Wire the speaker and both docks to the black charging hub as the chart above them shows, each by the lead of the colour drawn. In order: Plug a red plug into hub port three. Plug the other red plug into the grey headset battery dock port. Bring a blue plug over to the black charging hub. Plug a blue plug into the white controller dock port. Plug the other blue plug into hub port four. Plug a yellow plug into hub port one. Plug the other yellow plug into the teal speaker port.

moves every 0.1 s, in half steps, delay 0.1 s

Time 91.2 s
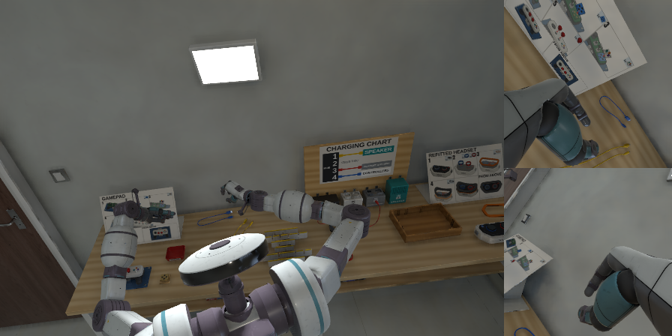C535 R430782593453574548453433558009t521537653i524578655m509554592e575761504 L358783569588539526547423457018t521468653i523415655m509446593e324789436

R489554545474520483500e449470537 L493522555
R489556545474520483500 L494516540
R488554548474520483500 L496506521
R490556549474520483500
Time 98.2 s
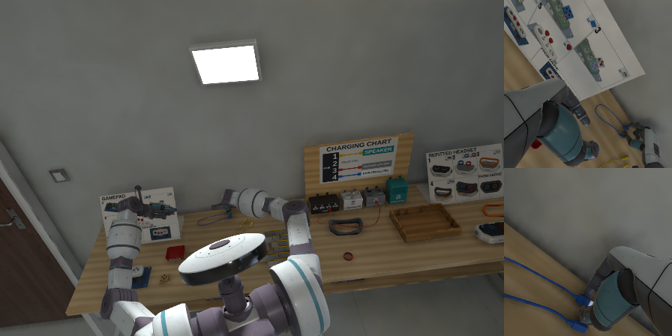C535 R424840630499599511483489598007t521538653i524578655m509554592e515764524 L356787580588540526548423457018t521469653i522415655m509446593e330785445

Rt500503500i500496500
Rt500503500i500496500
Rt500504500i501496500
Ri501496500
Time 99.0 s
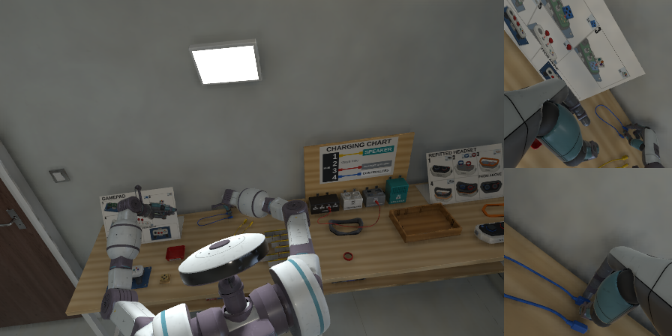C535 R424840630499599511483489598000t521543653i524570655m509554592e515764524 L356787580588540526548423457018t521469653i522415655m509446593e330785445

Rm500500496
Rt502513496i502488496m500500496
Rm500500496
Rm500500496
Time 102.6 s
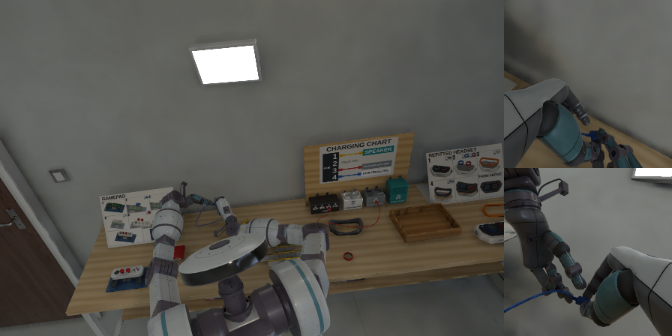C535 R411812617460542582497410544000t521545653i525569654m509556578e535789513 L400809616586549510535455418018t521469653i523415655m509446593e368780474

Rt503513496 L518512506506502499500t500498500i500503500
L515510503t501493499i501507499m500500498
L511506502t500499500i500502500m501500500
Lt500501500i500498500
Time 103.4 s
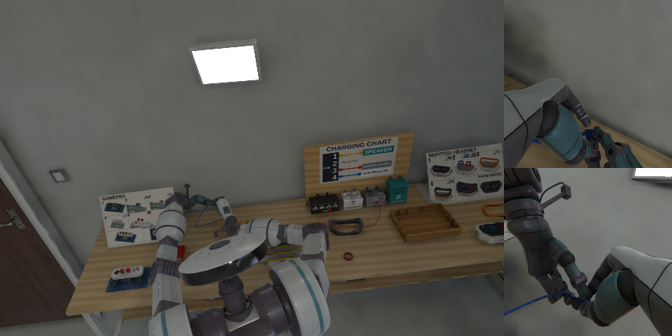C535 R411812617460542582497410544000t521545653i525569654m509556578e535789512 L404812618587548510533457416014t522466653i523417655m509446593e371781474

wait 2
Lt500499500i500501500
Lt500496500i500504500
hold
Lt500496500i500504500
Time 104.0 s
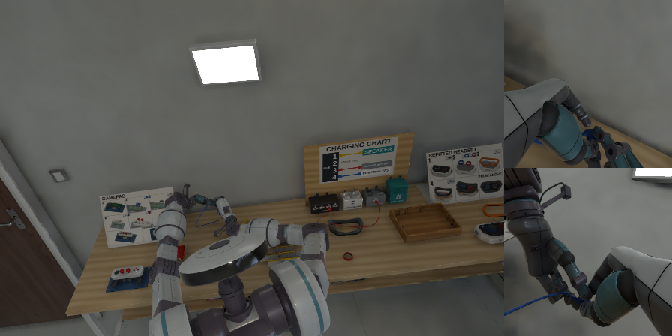C535 R411812617460542582497410544000t521545653i525569654m509556578e535789512 L404811617587548509533457416013t522465653i523418655m509446593e371781475

Lt500497500i501504500
Lt500497500i501504500
Lt499497500i500504500
Lt499496500i499500500
hold
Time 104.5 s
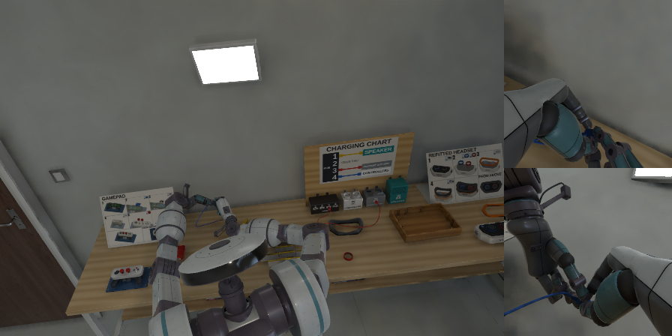C535 R411812617460542582497410544000t521545653i525569654m509556578e535789512 L404811618587548509533457416005t521460653i524424655m509446593e371781475

Li501504499m500500499
Lt501490497i502514497m500500497
Lt502482494i503521493m500501496
Lt503478492i504523491m500501496
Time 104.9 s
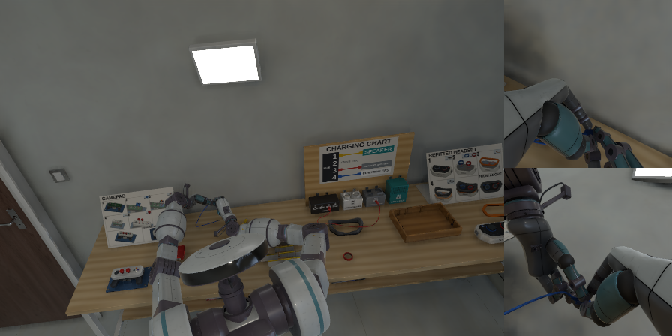C535 R411812617460542582497410544000t521545653i525569654m509556578e535789512 L404811618587548509533457416002t521458653i524426655m509446591e371781475

Li504523491m500500496
Lm500500496
Li504522492m500500496
Lm500500496
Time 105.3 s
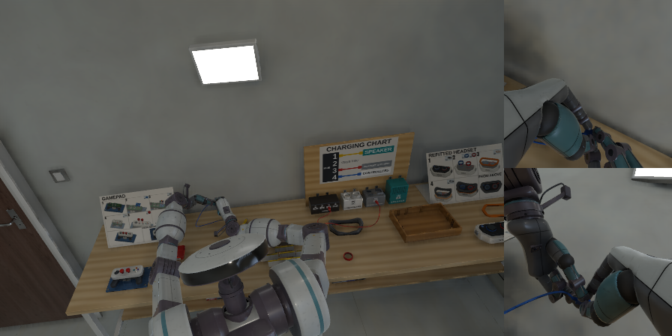C535 R411812617460542582497410544000t521545653i525569654m509556578e535789512 L404812618587548509533457416001t521458653i524426655m509446586e371781475

hold
Rt504514496i502489496 Lm500500496
hold
Lm500499497
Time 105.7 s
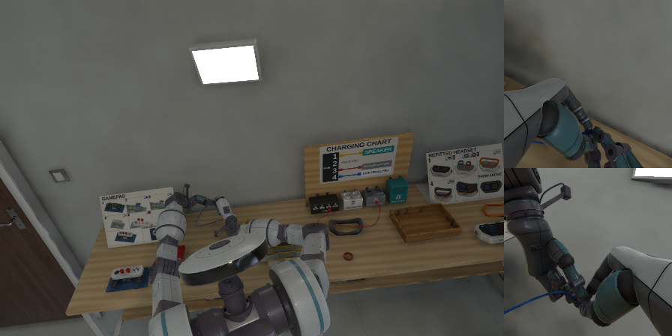C535 R411812617460542582497410544000t522545653i525569654m509556578e535789512 L404812618587548509533457416001t521457653i525426655m509446582e371781475

hold
hold
Rt502508498i501494498 Lm500499498
Rt500501500i500499500
Rt500499500i500501500
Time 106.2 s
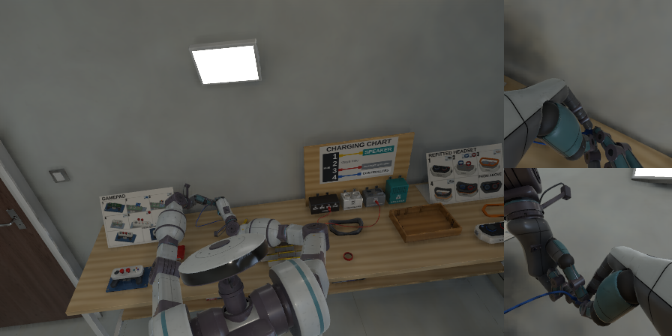C535 R411812617460542582497410544000t522545653i525569654m509556578e535789512 L404812618587548509533457416002t521457653i525426655m509444579e371781475

hold
Rt500499500i500501500
Ri500501500
Rt500496500i499505500
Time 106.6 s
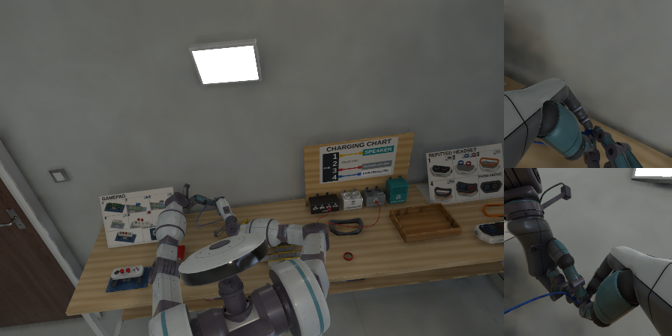C535 R411812617460542582497410544000t521543653i525571655m509556578e535789512 L404811618587548509533457416002t520457652i525426655m509444578e371781475

Rt500494500i499507500m500499506
Rm500499505
Rt500498500i499504500m500499510
Rm500500506
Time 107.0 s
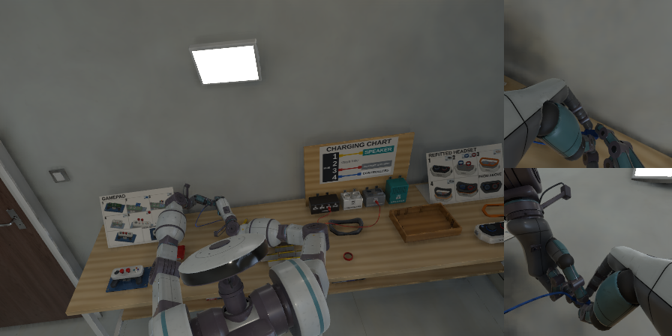C535 R411812617460542582497410544008t521537653i524577655m509555583e535789512 L404812617587548509533457416002t519457652i525426655m509444578e371781475

Rm500500504
R504498499m500500503 Lt506479493
R516494497
R529490494m499500503
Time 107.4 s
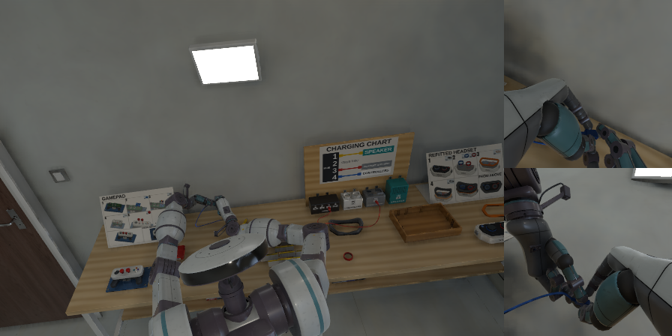C535 R412812617460542582497410544008t521537653i523578655m509554589e535789512 L404812618587548509533457416002t520457652i525426655m509444578e371781475

R541486491m499500503
R545484490e545484492
R537486490e538484494
R523490495
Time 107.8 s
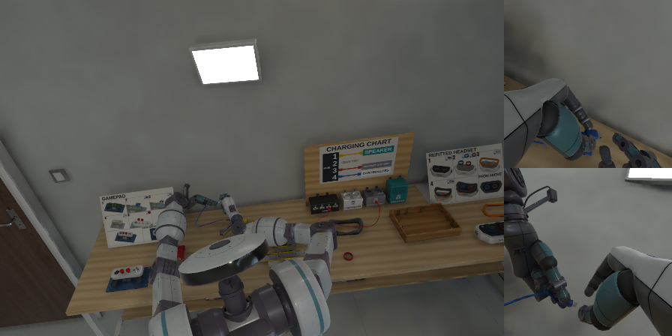C535 R420809615460542582497410544008t521538653i523578655m508554593e543787511 L404811617587548509533457416002t520457653i525426655m509444578e371781475

hold
hold
hold
R500500500
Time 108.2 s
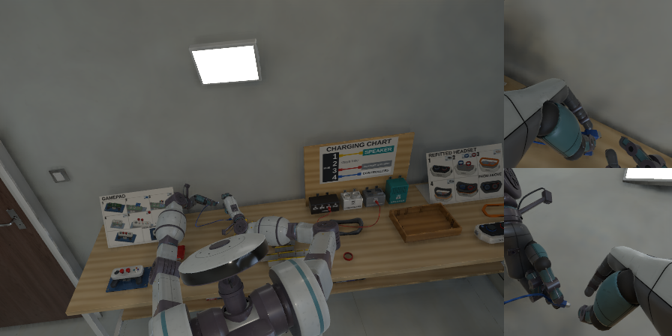C535 R422808615460542582497410544008t521538653i523578655m508554593e546786510 L404812618587548509533457416002t520457653i525426655m509444578e371780475

R502500500498500498500t500499500i500502500 Lt507479493
R502504502491500496500
R505506505482500492500
R506506509473500487500t500499500
R508506510466500485500e510448518
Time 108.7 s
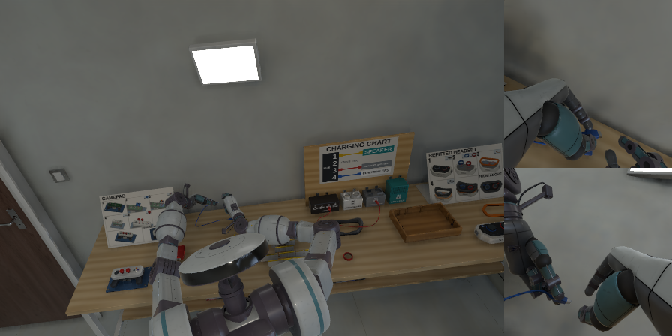C535 R423810615462549579494414550010t521537653i523580655m508554593e547784511 L404812618587548509533457416002t521457653i525426655m509444578e371780475

R508510510464500483500e507440521
R508510510464500483500e500440520
R506510509464500483500e494438522
R508510510464500483500
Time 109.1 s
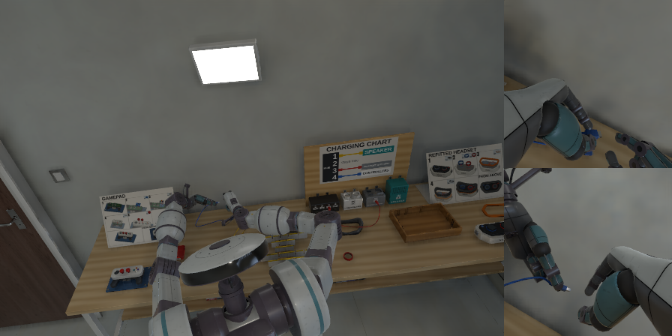C535 R425813617469570564485430570011t521536653i523580655m508554593e548774515 L404811617587548509533457416002t521457653i525426655m509444578e371780475

R508512510463500481500
R507512513463500481500
R505512513464502483500
R507512513464502483500e462444522
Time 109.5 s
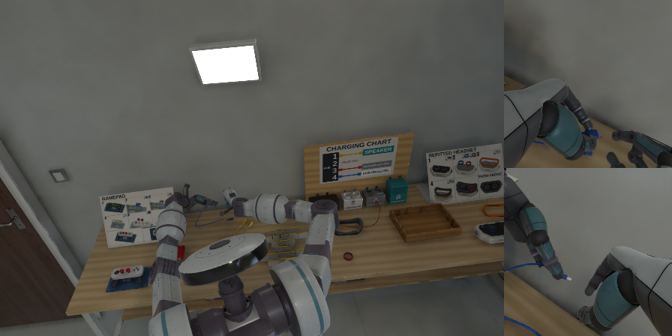C535 R427816619479588544478452585011t521536653i523580655m508554593e545761519 L404811618587548509533457416002t521457653i525426655m509444578e371780475

R509512512464500483500e459446521
R509512512464500483500
R509514512464502483500
R504512511468502484500
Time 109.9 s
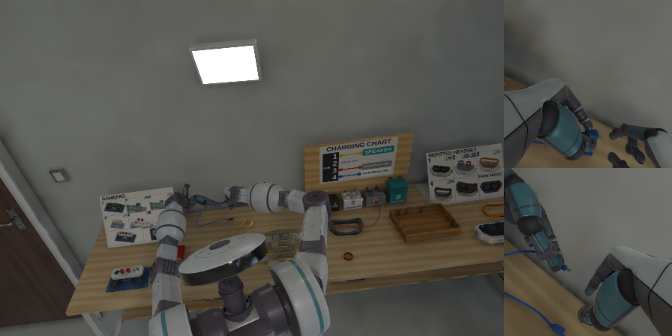C535 R429820621492598516474482595011t521536653i523580655m508554593e534750524 L404811617587548509533457416002t521457653i525426655m509444578e371781475

R502508508475500487500
R503506503482500492500
R502502502
hold
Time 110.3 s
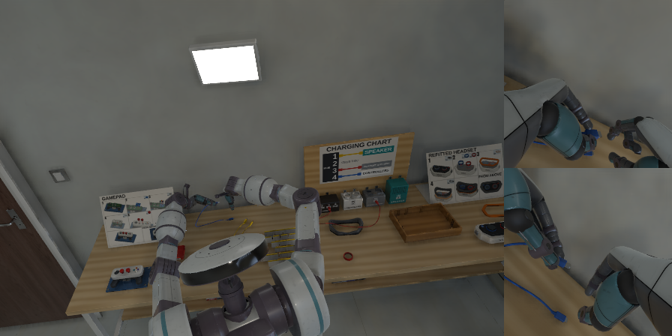C535 R430822622500600500474500596011t521536653i523580655m508554593e527749525 L403812618587548509533457416002t521457653i525426655m509444578e371781475

hold
hold
Rt500499500i499502501
Rt500490502i499513503
Rt500473502i498528502
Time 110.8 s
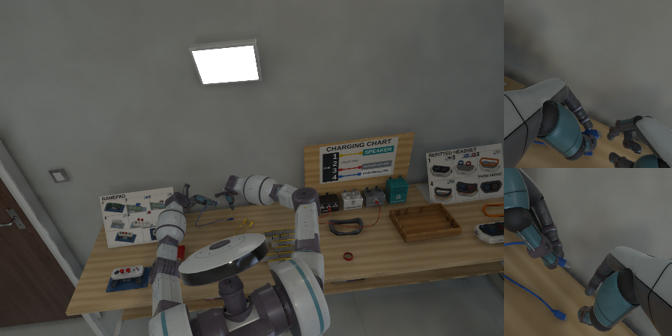C535 R430822622500600500474500597011t521536653i523581655m508554593e527749525 L404811618587548509533457416002t521457653i525426655m509444578e371781475

Rt500459500i499541498
Rt501465498i500532497 Lt507479493
Rt500475496i500522496
Rt500488497
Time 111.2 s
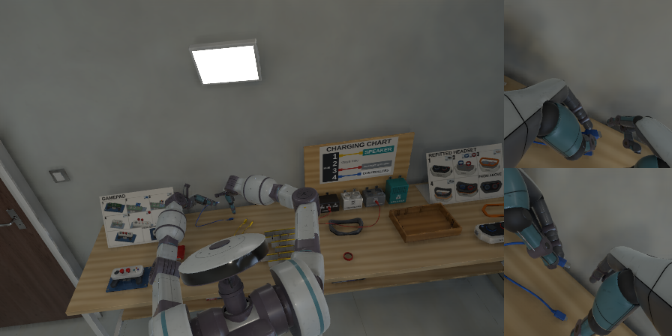C535 R430822622500600500474500597069t521498655i522621655m508554593e527749525 L404811617587548509533457416002t521457653i525426655m509444578e371781475

hold
hold
R502504502499500504500t500503501i500497501
R504508501498500509500t500507501i500493501
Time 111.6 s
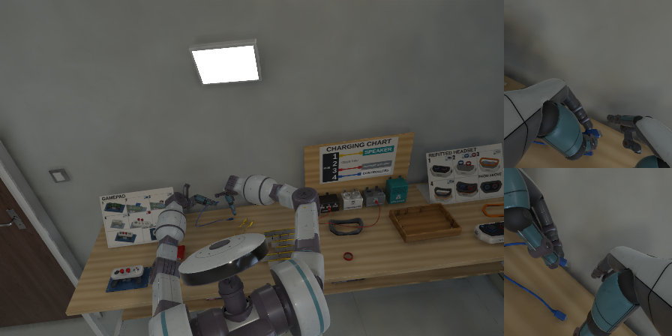C535 R430822622500600500474500597084t521487652i522628653m508554593e527749525 L404812618587548509533457416002t523458653i525426655m509444578e371781475

R506512499496500511500t500510501i500491501
R508516498497500515500t500511500i500490500
R510518498495500517500t500511500i500490500
R510516498495500517500t500511500i500490500e525514493
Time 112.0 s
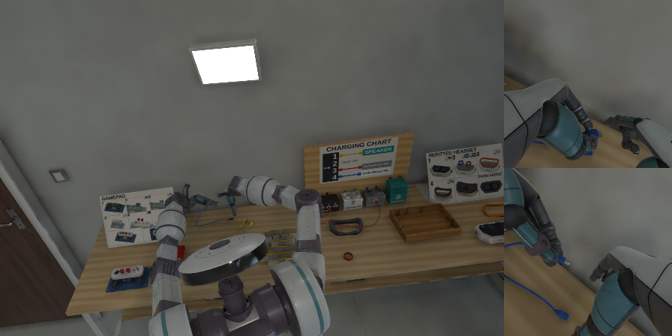C535 R431824622492600498474500596068t522497653i522617655m508554593e530752524 L404811618587548509533457416002t523458653i525426655m509444578e371781475

R508516498495500517500t500511500i500490499e523514493
R508516498495500517500t500509498i500490493e523518493
R508520498494500518500t501510492i501489488e521522492
R508516498496498519500t502511484i502490484
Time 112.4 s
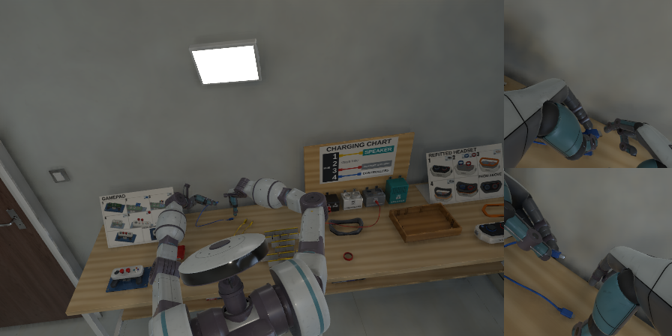C535 R432828621480598494474500596048t521510653i522603653m508554593e535755523 L404812617587548509533457416002t523458653i525426655m509444578e371781475

R508516498496500519500t502510482i502491487
R510518498495500517500t501507488i502491493
R508518498495500517500t500507495i501491498
R508518498495500517500t500509498i501494499
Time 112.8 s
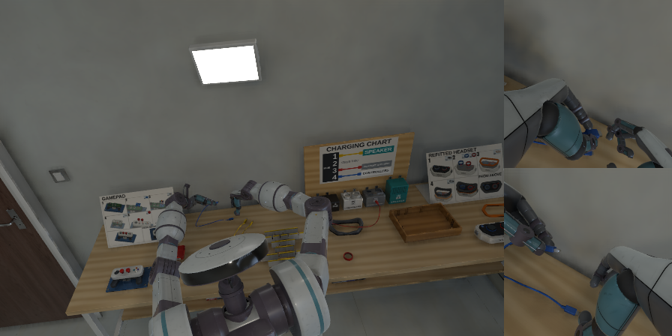C535 R433831620467594491473500596028t524523635i525590636m508554593e539760521 L404812617587548509533457416002t523458653i525426655m509444578e371781475

R508520498494500518500t500509499i501494499
R508518498494500520500
R508518498496500519500t500501500i500498500 Lt504478493
R508518498495500517500t501500500
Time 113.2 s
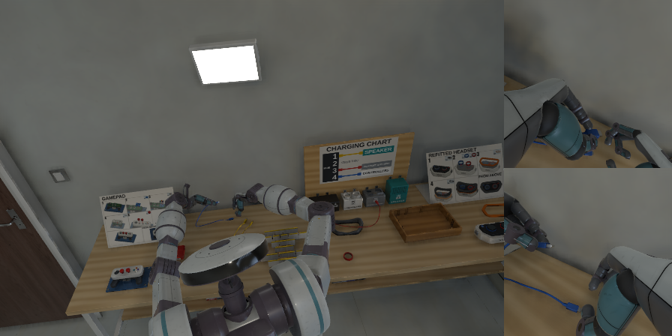C535 R434835620455588487473501596014t524533633i526582635m508554593e543766519 L404812618587548509533457416002t523458653i525426655m509444578e371781475

R506512499497500513500t500501500
R504510499498500511500t500500499i500498500
Rt500501500i500499500
Rt500501500
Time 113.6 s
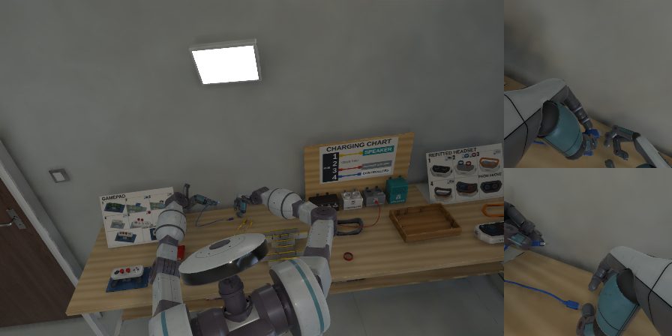C535 R436838620446583485473500596013t524534633i526581635m508554593e545772516 L404811618587548509533457416002t522458653i525426655m509444578e371781475

Ri500501500
hold
R500502500
R491504498
R483508495e491498504
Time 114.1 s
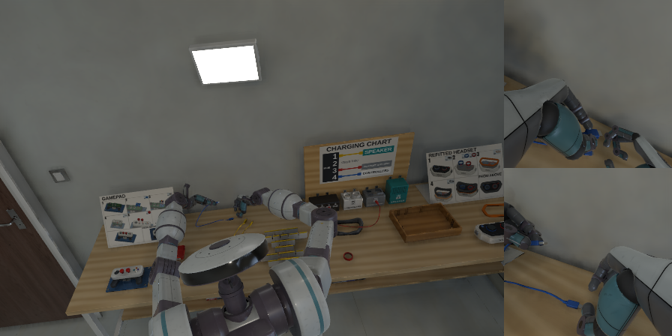C535 R436838620446583485473500596012t524535633i526582635m508554593e544772516 L404811617587548509533457416002t522458653i525426655m509444578e371781475

R480516494e487500505
R481518496
R485516495
R491512496
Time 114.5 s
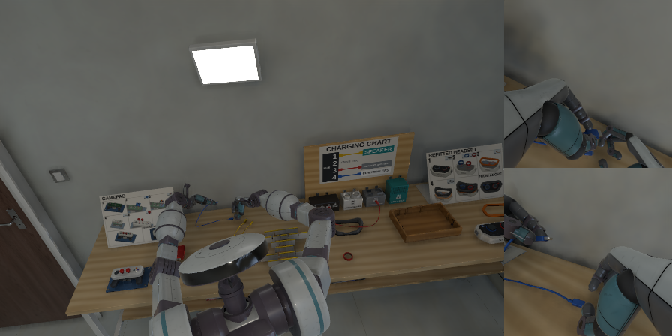C535 R432840619446583485473500596012t524535633i526582635m508554593e542772517 L404811618587548509533457416002t522458653i525426655m509444578e371780475

R498508498
hold
hold
hold
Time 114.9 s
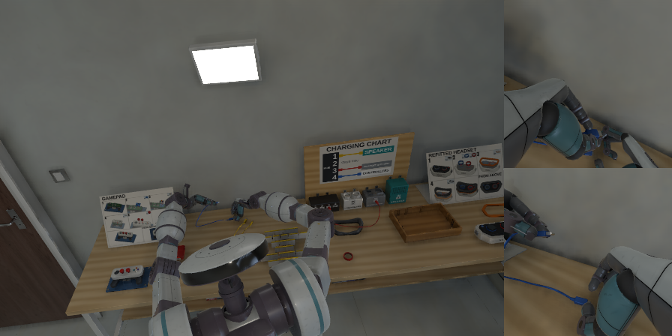C535 R431842618446583485473500596012t524535633i526582635m508554593e541773517 L404811618587548509533457416002t522458653i525426655m509444578e371781475

R498500498
R494504499500502500500
R491506498
R491506498500502500500
R493506497500504502500
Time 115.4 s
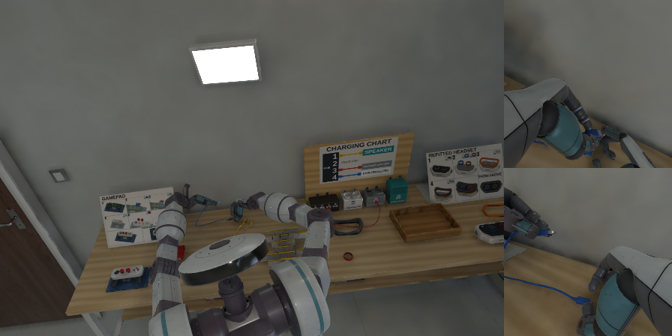C535 R429843618446583485474500597012t524535633i526582635m508554593e540774517 L404812618587548509533457416002t522458653i525426655m509444578e371781475

R493506497500504502500
R495508497
R496508499
R498510500
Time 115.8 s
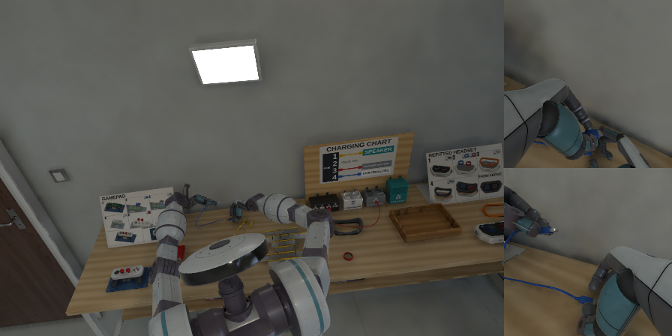C535 R428844617445582486476500597012t524535633i526582635m508554593e540774517 L404811617587548509533457416002t522458653i525426655m509444578e371780475

R500510500
R502510500 Lt503478492
R502510500
R500500500
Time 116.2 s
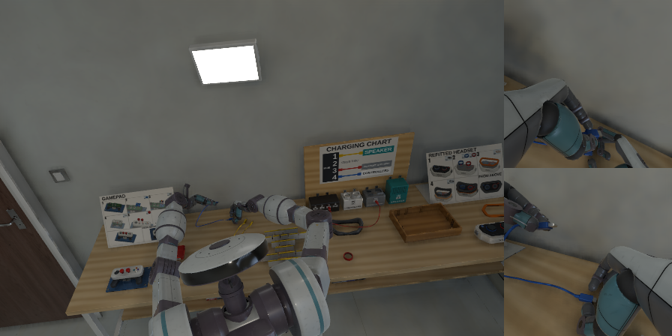C535 R428846617445582486476500597012t525535633i526582635m508554593e539775517 L404811617587548509533457416002t522458653i525426655m509444578e371780475

Rt499500501
hold
hold
hold
hold
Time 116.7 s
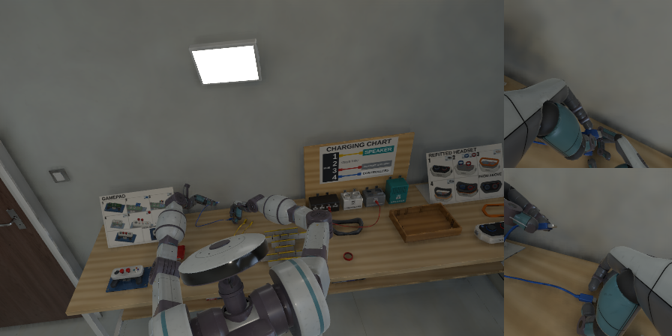C535 R428846617445582486476500597012t524535633i526582635m508554593e539775517 L404811617587548509533457416002t521457653i525426655m509444578e371781475

Rt500501500i500499500
Rt500504500i501496500
hold
Ri500495500
Ri500495500
Rt499502500i500495500
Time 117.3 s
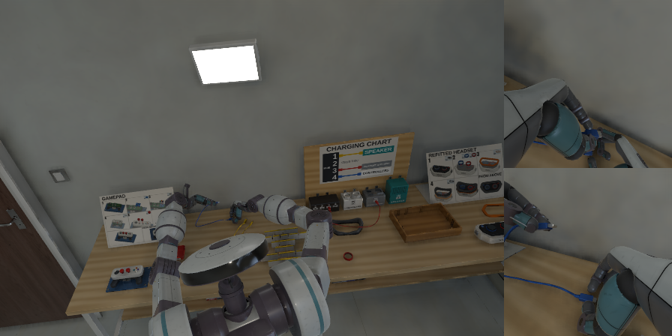C535 R428846617445582486476500597007t525539633i527578635m508554593e539775517 L404811617587548509533457416002t521457653i525426655m509444578e371781475

Rt499502500i500495500 Lt506479493
Rt500503500i501495500
Rt500504500i501495500
Rt500504500i501495500
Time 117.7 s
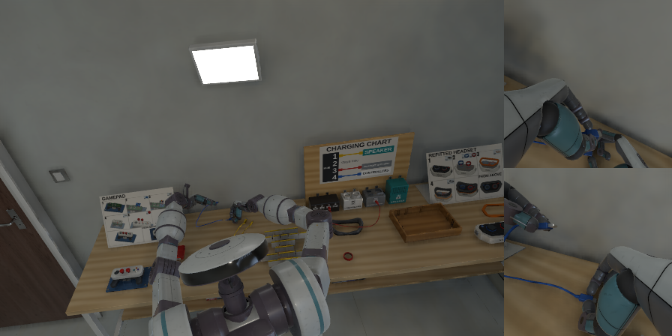C535 R428846617445582486476500597002t524541633i527572635m508554593e539775517 L404811617587548509533457416002t522457653i525426655m509444578e371780475

Rt500501499i500499499
Rt500502498i500498498m500500497
R500504500t500503497i500497497m501499496
Rt500502499i500498499
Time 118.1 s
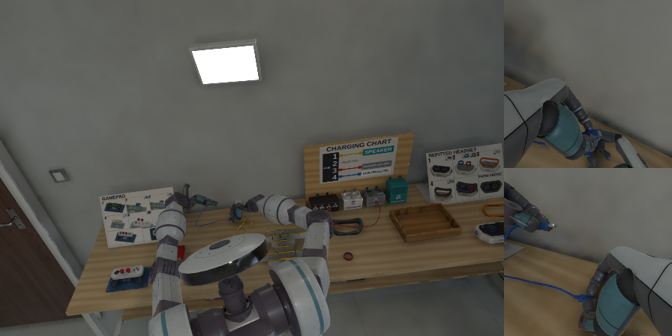C535 R428846617445582486476500597000t525541633i527570635m508554592e539775517 L404811617587548509533457416002t522457653i525426655m509444578e371781475

Rt500501500m500500496
R500504500m500500496
Rt500502499m500500496
Rt500503499i501497499m500500496
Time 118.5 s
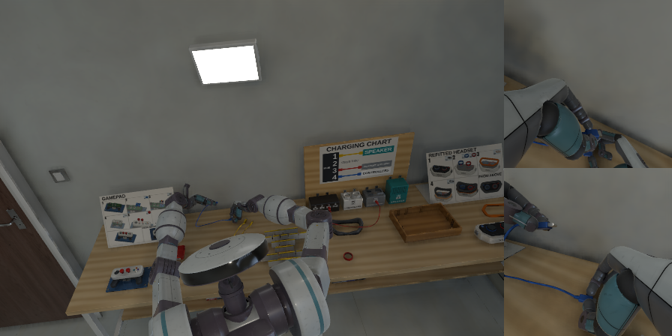C535 R428846617445582486476500597000t525541633i527570635m509554587e539775517 L404811617587548509533457416002t522457653i525426655m509444578e371780475

R500502500i501497498m500500496
Rt500504499i501496498m500500496
Rm500501497
Rt500505499m500501498
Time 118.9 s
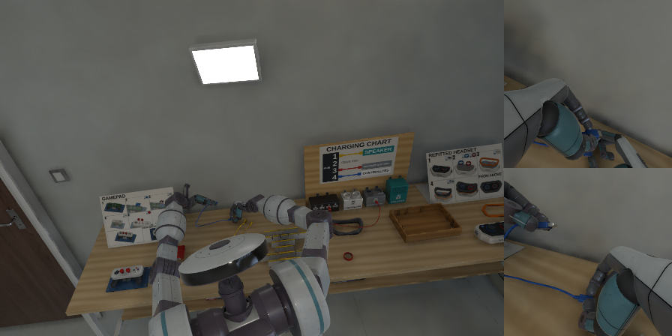C535 R428846617445582486476500597000t525542633i528570635m509554582e539775517 L404811617587548509533457416002t522457653i525426655m509444578e371781475

Ri500495498m500501498
hold
R500498500 L498494500500494502500
R500494500 L498486498501488504500
R500486500t500504499i501496498m500501500 L497478495501480504500
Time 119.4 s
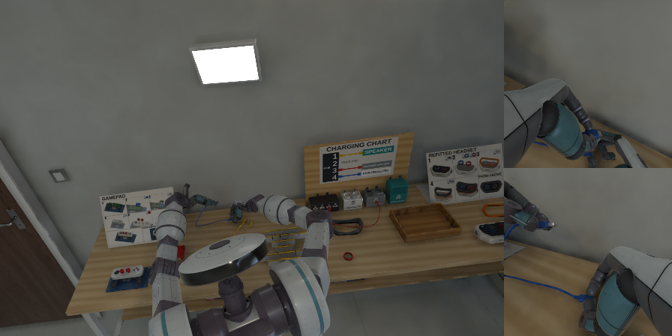C535 R428846617445582486476500597000t524542633i527570635m509555579e540775517 L404811618587549511534457416002t522457653i525426655m509444578e371781474

R498478500t500502499i500497498 L496468493501474506500
R500464500i500498499m500500503 L498466490501472506500
R500448500m500499504 L498464492501472506500
R500434500500498500500m500499504 L498468492501472506500
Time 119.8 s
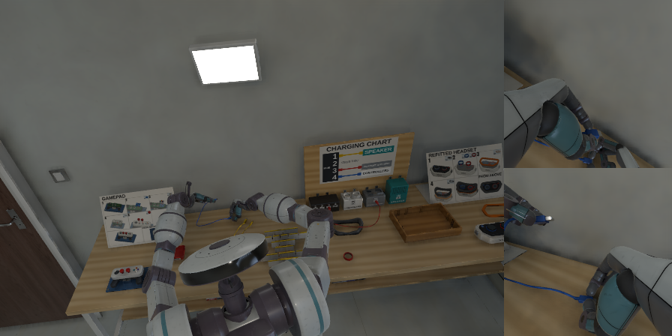C535 R428842617445582486476500597001t524542633i527570635m509556579e541773517 L402805617581552526551460424002t522457653i525426655m509444578e363788468

R500428500500494500500m500500503e513464505 L499464494502474508500
R501426496500490500500 L499466494502472508500
R499426496502488500500 L499466494501472506500
R499428496502488502500 L499468494499472506500e496494501
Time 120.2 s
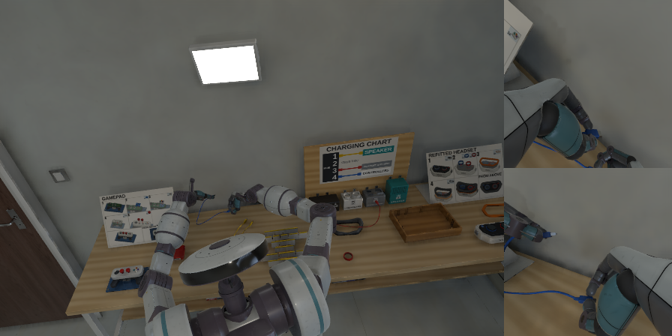C535 R428826617445582485472499596000t524542633i527570636m509555584e544766518 L401797616571556543568464436002t522457653i525426655m509444578e360790466

R499426496500488502500 L499466496500472508500
R501426496500488502500 L499466496502472508500
R499428496502488502500e503472505 L501464496501472506500
R500426498502488502500 L501466496499472506500
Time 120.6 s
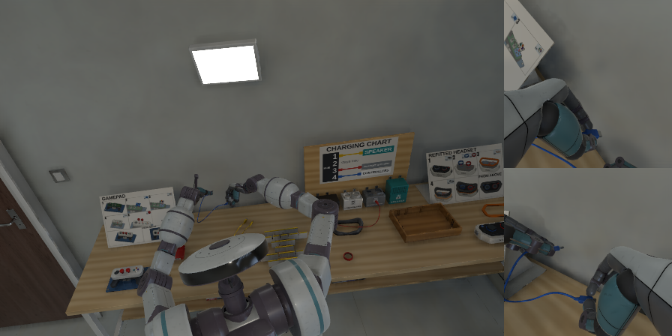C535 R428811616446582481464498593000t524542633i527570636m509555584e546762519 L400790615557558557581468451002t522457653i525426655m509444578e360789466

R499426496500488500500 L501464496500472508500
R499428496500488500500 L499468496500472508500
R499428496502488502500 L501466496500470508500
R499428496502488502500e495472505 L499466496500470508500e523474522
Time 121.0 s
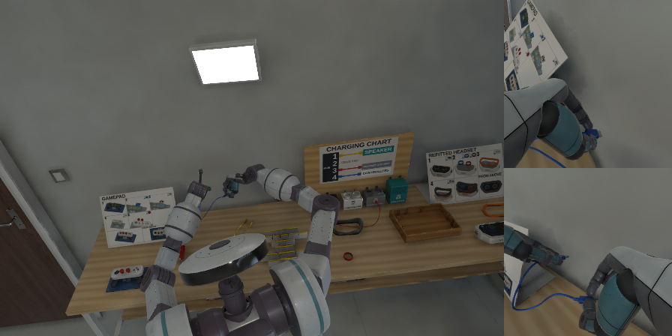C535 R428795615447582478456496590000t524542633i527570636m509555584e546756520 L400783614542560568591472469002t522457653i525426655m509444578e364786469

R499426496502488502500e493470506 L499466496502472508500e523472522
R498434490502486502500e493476506 L492472491500472508500e522476518
R499446484500486500500 L481480488500470508500e517482515
R500466473500488500500 L465490481500470508500
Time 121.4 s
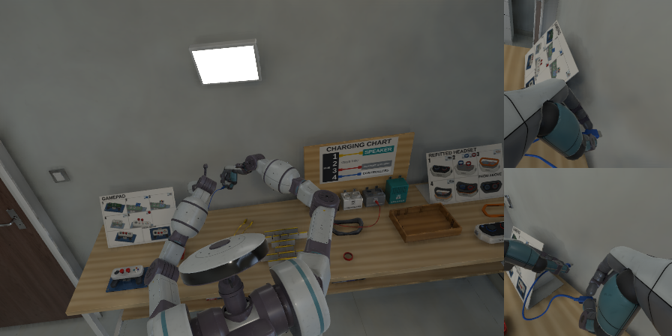C535 R428779613449582475448494585000t524542633i527570636m509555584e545751521 L398776613523561576597477489002t522457653i525426655m509444578e368781473

R498484462502490502500 L451498473500472508500
R498496453502488502500 L443500471499472506500
R498498451500488502500 L440502470499470506500e489496496
R498500451500488502500t501502499i501497498 L440504470500470508500e487494497
